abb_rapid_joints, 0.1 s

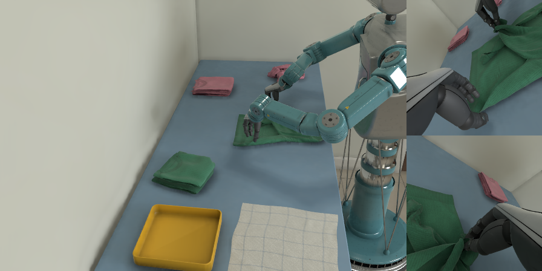R joints 61 23 -78 102 23 -107 107, 490 -127 60, 0 0 -100, 77 -63 0, 0, tips 14 38 125, 21 50 125, 4 50 127. L joints 56 34 -54 78 74 -60 -31, 559 156 59, 0 0 -100, -50 87 0, 33, tips 15 -22 124, 21 -71 125, 4 -70 125. Torso joints 317. Base. Camera 452 1650 966, 18 -84 -52, -98 -18 -4
T_ROB_R: MoveAbsJ [61.4,23.2,-77.7,101.9,22.7,-107.0,107.0], vmax, fine, tool0;
T_ROB_R: g_MoveTo 0.0;
T_ROB_R: Set_thumb [13.5,37.8,125.3];
T_ROB_R: Set_index [21.0,50.0,125.3];
T_ROB_R: Set_middle [4.1,49.6,126.6];
T_ROB_L: MoveAbsJ [56.4,33.5,-53.9,78.4,74.2,-60.1,-31.3], vmax, fine, tool0;
T_ROB_L: g_MoveTo 33.0;
T_ROB_L: Set_thumb [15.3,-22.5,124.4];
T_ROB_L: Set_index [20.7,-70.6,125.3];
T_ROB_L: Set_middle [4.1,-70.4,125.0];
Set_torso [316.5];
Set_base [0.0,0.0,0.0];

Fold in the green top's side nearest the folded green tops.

T_ROB_R: Set_thumb [19.6,76.8,105.2];
T_ROB_R: Set_index [18.2,27.9,113.0];
T_ROB_R: Set_middle [5.2,34.7,118.2];
T_ROB_L: MoveAbsJ [55.7,32.0,-54.4,76.5,72.9,-58.5,-31.2], vmax, fine, tool0;
T_ROB_L: g_MoveTo 21.5;
T_ROB_L: Set_thumb [15.6,-28.6,122.8];
T_ROB_L: Set_index [20.7,-67.0,124.3];
T_ROB_L: Set_middle [4.1,-68.6,124.5];
